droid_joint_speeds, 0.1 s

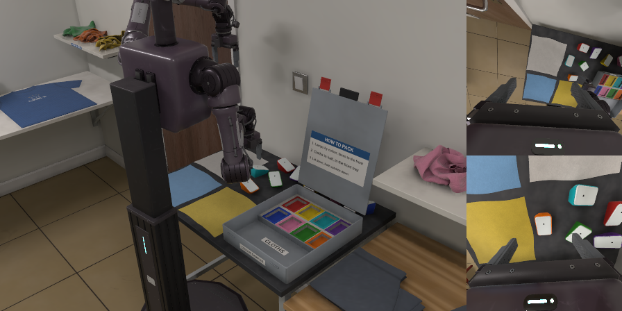R joints -7 14 -40 115 33 -101 -71, 335 -81 141, 0 0 -100, 99 -16 0, 110. L joints 139 28 -128 99 -72 40 153, 492 161 477, 0 0 -100, 0 -100 0, 110. Torso joints 901. Base. Camera -972 -1297 1137, 62 62 -48, 68 -73 -6

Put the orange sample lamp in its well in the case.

[-0.01, -0.04, 0.03, -0.08, -0.01, 0.05, -0.03, 0.00, -0.01, -0.01, -0.01, -0.03, 0.00, 0.00, -0.02, 0.00, 0.000, 0.000, 0.000, 0.00]
